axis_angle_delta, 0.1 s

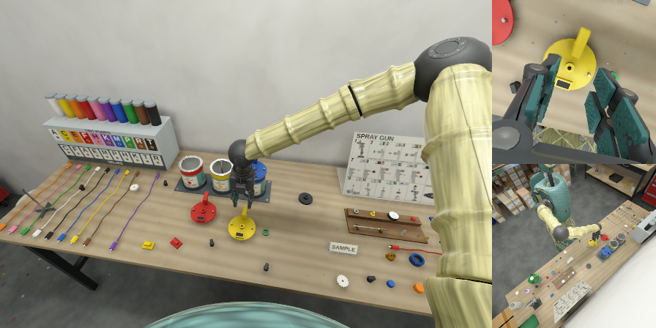R 630 8 165, 0 0 -100, -15 -99 0, 40. Base. Camera 132 -1 818, 73 0 -68, -1 -100 0

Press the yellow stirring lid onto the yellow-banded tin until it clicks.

position: -2.2 0.6 -4.4; rotation: 0.18 0.98 0.06 0.4
base: 0.0 0.0 0.0
